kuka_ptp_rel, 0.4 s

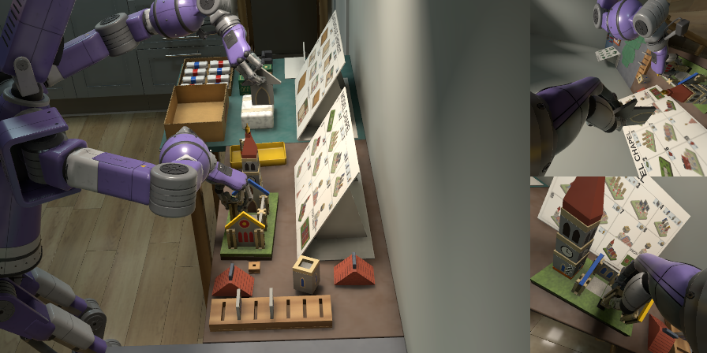R joints 111 59 -105 127 -137 87 -73, 465 -235 101, 0 0 -100, 84 -54 0, 15, tips 15 30 124, 24 60 125, 6 59 125, -10 34 66. L joints 126 3 -78 48 122 -65 -93, 612 -144 381, 54 -34 -77, 54 84 1, 1, tips 16 -38 124, 23 -54 125, 9 -54 125, -9 -34 65. Torso joints 454. Base. Camera -103 -1550 1166, 37 74 -57, 87 -49 -7

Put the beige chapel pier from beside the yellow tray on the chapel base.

R: PTP_REL {A1 -1.33, A2 -0.12, A3 -0.81, A4 -0.31, A5 -2.28, A6 -1.07, A7 0.58}
R: GRIP(0.1)
L: GRIP(0.0)
